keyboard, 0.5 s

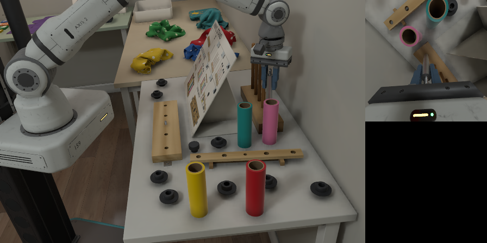R 228 469 933, 0 100 0, -86 0 51, 20. Camera 623, -5 53 85, 100 9 0

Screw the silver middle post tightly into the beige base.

> a30 r92 s21 q11 x6
